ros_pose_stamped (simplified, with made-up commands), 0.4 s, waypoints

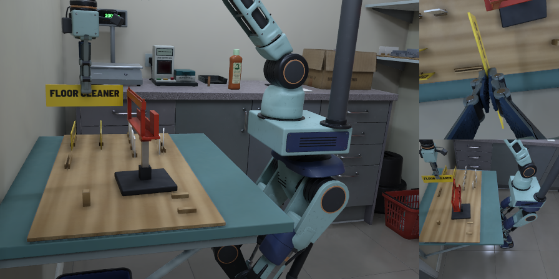R 617 63 243, 1 -1 -100, -13 99 -1, 1. Base. Camera 583 1109 380, -27 -93 -26, -96 27 5
pose: {position: {x: 0.6172, y: 0.0632, z: 0.2432}, orientation: {x: -0.066, y: 0.998, z: -0.003, w: 0.003}}
gripper: {position: 0.0014}
base: {forward: 0.0000, left: 0.0000, turn_left: 0.000}

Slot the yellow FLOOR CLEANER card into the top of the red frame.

pose: {position: {x: 0.5805, y: 0.0995, z: 0.2760}, orientation: {x: -0.345, y: 0.939, z: -0.003, w: 0.004}}
gripper: {position: 0.0003}
base: {forward: -0.0002, left: -0.0002, turn_left: 0.000}
